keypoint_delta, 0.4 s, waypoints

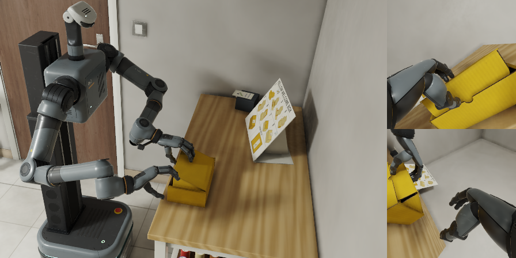R -41 914 1076, 79 60 9, 49 -72 49, 69, tips 17 4 124, 27 89 125, 6 90 125, -16 90 121. L 11 982 1323, 47 88 -10, -86 48 15, 55, tips 16 -13 124, 27 -84 125, 6 -85 124, -16 -82 121. Base. Camera 1870, 3 53 85, 100 -6 0

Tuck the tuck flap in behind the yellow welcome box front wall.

R501499499496505499501499504t500499500i500500500m500500500r500500500 L525493494433505516455538511t501500500i500499500m500499500r500499500 B500500500
